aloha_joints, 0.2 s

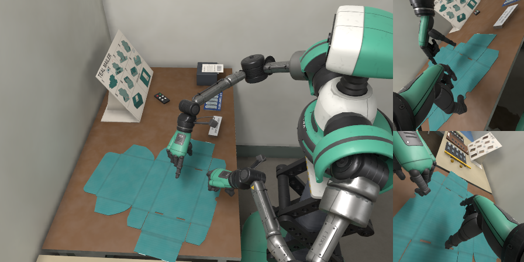R joints 65 32 -74 86 84 -55 -29, 500 -10 101, -1 0 -100, 27 96 0, 72, tips 15 -12 123, 16 105 124, 6 44 75, -10 40 66, -21 39 60. L joints 35 53 -71 132 13 -60 54, 356 58 67, 9 -5 -99, -87 48 -10, 26, tips 16 -19 106, 16 -75 108, 6 -44 75, -10 -40 66, -21 -39 60. Torso joints 316. Base. Camera 332 724 1028, 11 -70 -71, -99 -14 -2
[0.607, 0.925, -1.236, 2.303, 0.221, -1.054, 0.934, 0.27, 0.016, -0.019, 0.106, 0.016, -0.075, 0.108, 0.006, -0.044, 0.075, -0.010, -0.040, 0.066, -0.021, -0.039, 0.060, 1.128, 0.567, -1.295, 1.506, 1.465, -0.954, -0.505, 0.75, 0.015, -0.012, 0.123, 0.016, 0.105, 0.124, 0.006, 0.044, 0.075, -0.010, 0.040, 0.066, -0.021, 0.039, 0.060, 0.316, 0.000, 0.000, 0.000]

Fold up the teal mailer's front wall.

[0.605, 0.924, -1.238, 2.308, 0.215, -1.060, 0.936, 0.26, 0.016, -0.019, 0.106, 0.016, -0.075, 0.108, 0.006, -0.044, 0.075, -0.010, -0.040, 0.065, -0.021, -0.039, 0.060, 1.127, 0.573, -1.295, 1.516, 1.462, -0.953, -0.501, 0.74, 0.015, -0.012, 0.123, 0.016, 0.106, 0.124, 0.006, 0.044, 0.075, -0.010, 0.040, 0.066, -0.022, 0.039, 0.060, 0.316, 0.024, 0.025, -0.034]
